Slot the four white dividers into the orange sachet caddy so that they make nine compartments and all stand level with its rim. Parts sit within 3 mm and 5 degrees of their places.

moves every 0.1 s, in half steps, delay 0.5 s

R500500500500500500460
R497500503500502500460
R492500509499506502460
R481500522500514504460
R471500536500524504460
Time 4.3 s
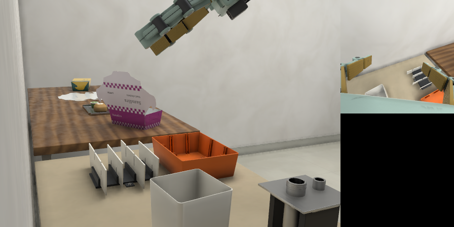C512 R490500421421561498506511599176e610345439

R460504548502534505460
R452514560501542507460
R446532568504548506460
R445546572505552502460
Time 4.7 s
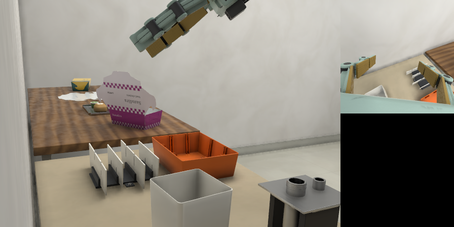C512 R489500423420560500509512599148e610345439

R445564570506556501460
R449578567505556498460
R453586562503554497460
R460586557502548496465
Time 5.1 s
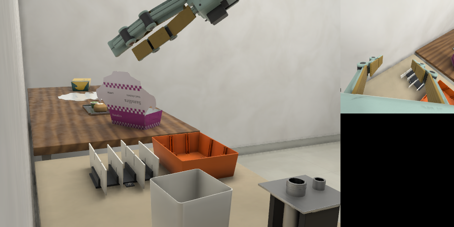C512 R478503436422557523536512592096e600352433

R466586548500542496500
R469588541500536496500
R474586534500530496500
R479586528498524495500
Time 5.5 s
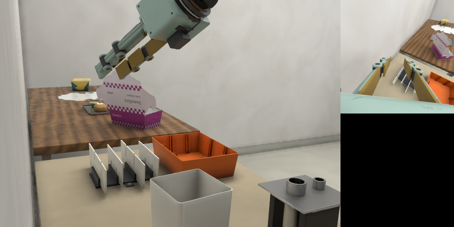C512 R467518450438559552569509572038e579369426

R484584521498518495500
R487586514500512496500
R494576508500506496500
R498562505501502494500
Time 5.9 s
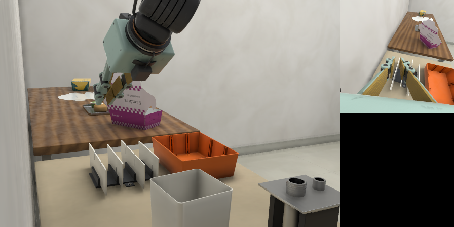C512 R460536459457561566586506550018e562388423

R499544502500500496500
R498532499
R500516500
R500508500
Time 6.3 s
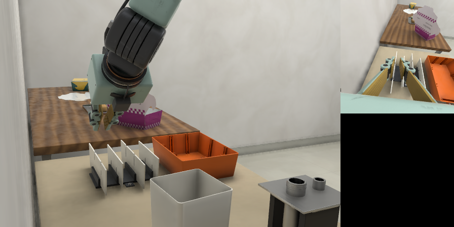C512 R458554462468564570592502540018e551404422

hold
hold
hold
R496508498
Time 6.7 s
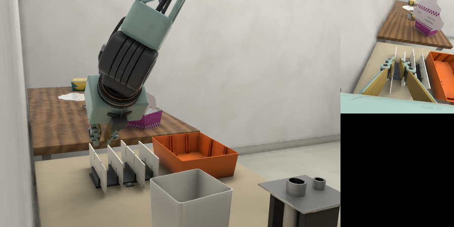C512 R457561463470564571592500540018e548409421

R490520498
R488532497
R488538497
R495540498500500500500
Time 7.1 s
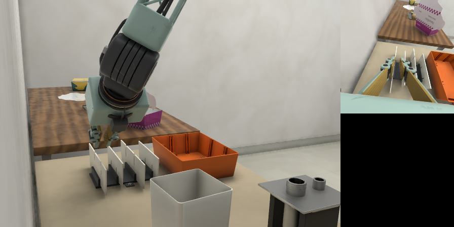C512 R457561463469564570592500540018e548410422

R498538499
R500532500
R500526500
R500516500
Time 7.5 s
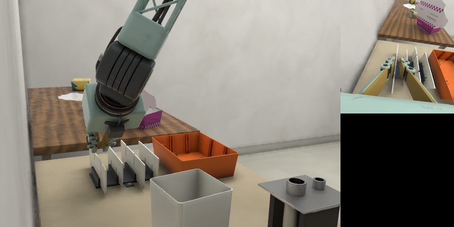C512 R455567462470564570592500540018e545415421

R500508500
hold
hold
R500500500500500500482
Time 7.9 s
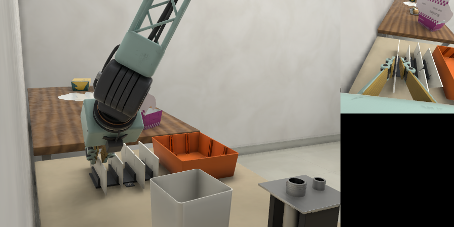C512 R455574462470564570592500539018e543420420

hold
hold
hold
hold
hold
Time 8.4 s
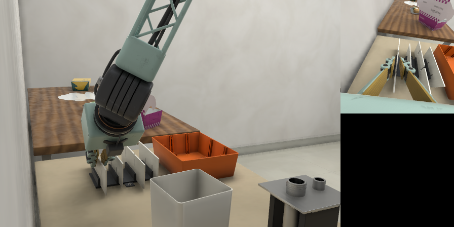C512 R455575462469564570592500540018e542421420

hold
hold
R500488500
R500472500
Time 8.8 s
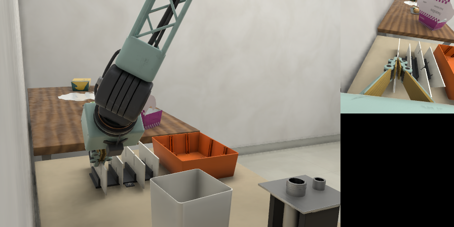C512 R455575462469564570592500540001e542422420

R500448500
R500432500
R509424504
R520428509
R538440517
R557456525
R576478535
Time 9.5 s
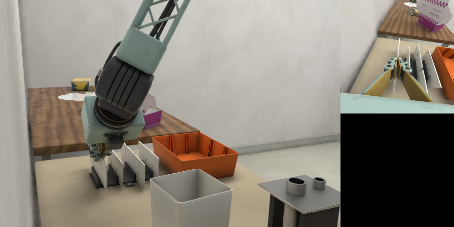C512 R455568462469564570592501540001e545414421

R589492541
R595500543
R599500543
R599502543
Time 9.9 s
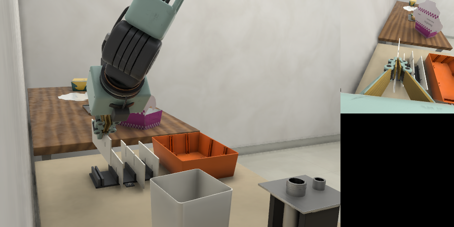C512 R461554464468564570591501541001e553400424

R597502542
R596502544
R596502544
R589506541
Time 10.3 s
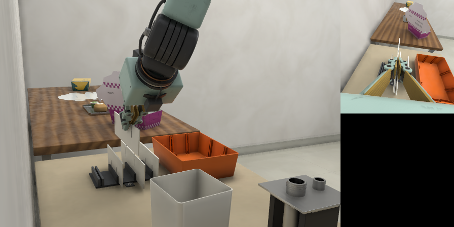C512 R477552472467564569591502541001e557393427

R575508533502504496500
R557514525
R542518518
R525520513
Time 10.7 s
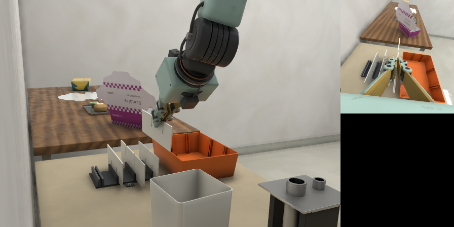C512 R500552482467564569591502541001e563384432

R513516506
R505512502
R502508501
hold
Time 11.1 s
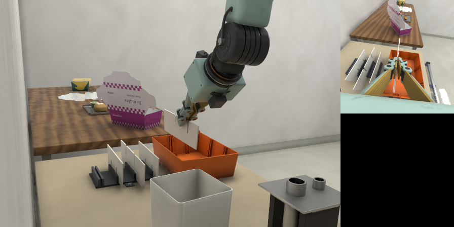C512 R514553488468564570591501541001e563383434

hold
hold
hold
hold
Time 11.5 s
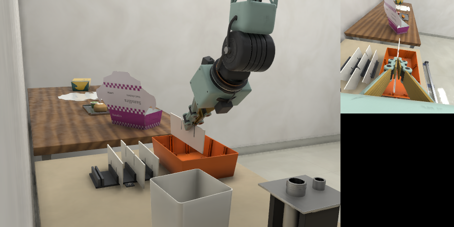C512 R518557489470564570592500540001e561386434

R501508498
R499516497500502500500
R499522497
R501522498
R501518498
R499514497
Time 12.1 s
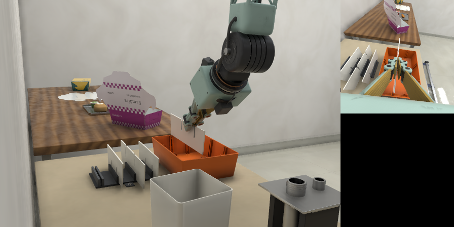C512 R518557489470564570592500540001e561386434

R499510497
R501508498
R503506499
R504506500
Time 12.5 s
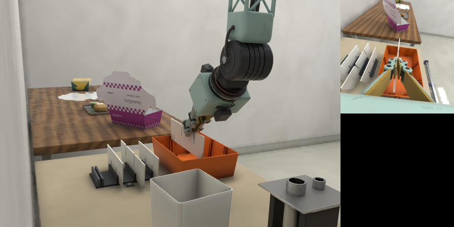C512 R517562489470564571592500539001e557391432

R503506499
R503508499
R500512500
R500518500
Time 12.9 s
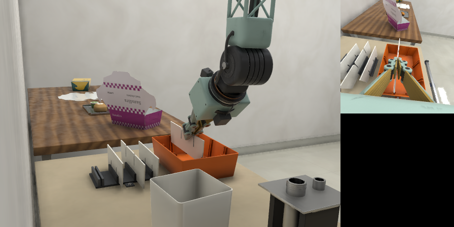C512 R517564489470564571592500539001e556393432

R498526499
R498528499
R500528500
R500526500
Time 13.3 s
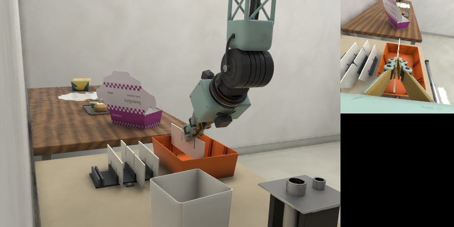C512 R518565489470564571592500539001e555394432

R500522500
R500516500
R501510498
R500508500
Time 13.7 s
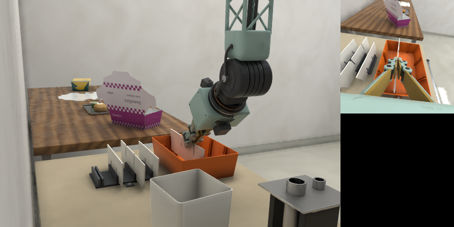C512 R518572489470564571592500539001e551400431

R500504500
hold
hold
hold
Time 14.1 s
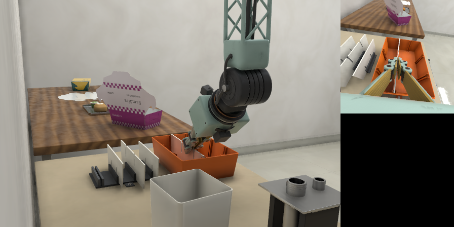C512 R518575489470564571592500539001e550403430

R500500500500500500512
hold
hold
hold
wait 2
